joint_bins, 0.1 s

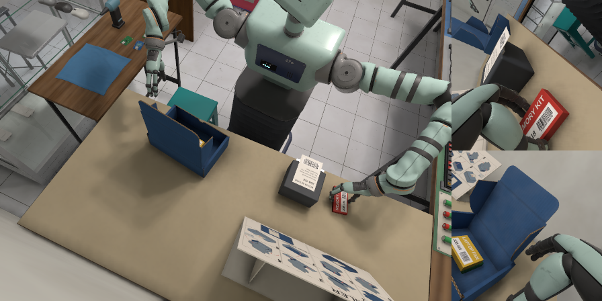R joints 58 128 -41 133 117 -26 29, 456 -304 173, 21 23 -95, 93 25 26, 80, tips 12 -7 104, 17 85 105, 3 85 105. L joints 65 114 -74 111 158 -48 -80, 438 411 17, 23 7 -97, -27 96 0, 46, tips 13 -11 105, 18 -68 106, 3 -69 105. Torso joints 156. Base. Camera 928 129 905, -45 -15 -88, -47 88 9

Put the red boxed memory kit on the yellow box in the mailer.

128 128 128 128 128 128 128 253 128 128 128 128 128 128 128 128 128 130 131 131 129 129 124 132 96 128 128 128 128 128 128 128 128 128 128 128 128 128
